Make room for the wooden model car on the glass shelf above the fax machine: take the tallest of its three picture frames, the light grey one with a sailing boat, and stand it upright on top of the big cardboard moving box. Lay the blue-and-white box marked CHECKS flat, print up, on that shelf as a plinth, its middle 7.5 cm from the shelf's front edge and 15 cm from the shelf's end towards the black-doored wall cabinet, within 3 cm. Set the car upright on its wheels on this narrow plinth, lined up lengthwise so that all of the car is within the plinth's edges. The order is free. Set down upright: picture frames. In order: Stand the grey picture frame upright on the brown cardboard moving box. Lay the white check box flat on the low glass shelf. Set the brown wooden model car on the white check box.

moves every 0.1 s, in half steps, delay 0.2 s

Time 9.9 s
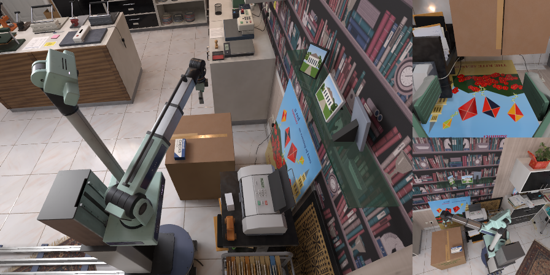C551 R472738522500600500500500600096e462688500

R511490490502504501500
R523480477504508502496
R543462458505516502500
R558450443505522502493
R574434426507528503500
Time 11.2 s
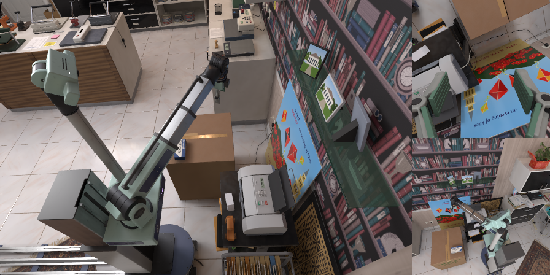C551 R505709490498599514541488590077e493662463

R598412401512536503496
R598414401512536503500
R600414402512536503497
R600414402512536503500
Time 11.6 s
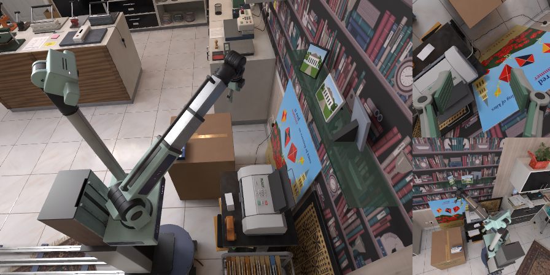C551 R522694473499598522560483578069e507650445

R599412404512536503496
R599412404512534503500
R600414402513534501496
R601414400513534501500
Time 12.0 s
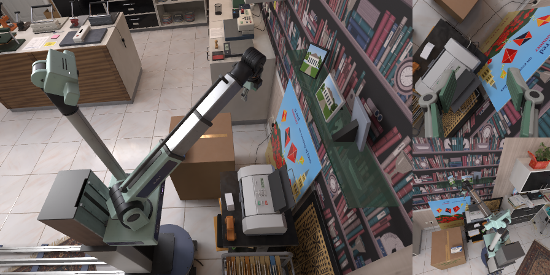C551 R539679456502596529576479562061e521637427

R600414402513536501497
R600414402513536501500
R599416404513534501496
R600418402513534501500
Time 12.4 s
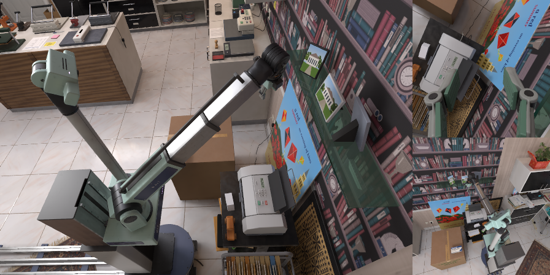C551 R556664439508593535587476544054e535624410

R600424402513532501500
R601428405513532501500
R601432405513532501496
R601434405513532501500
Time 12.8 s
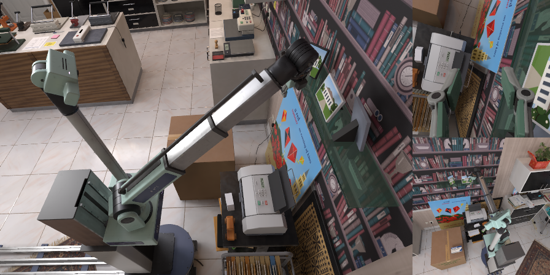C551 R574650423514590540594475523050e548613393

R603440406513530501500
R602446407511530500500
R601452409512530499500
R594462417512526499500
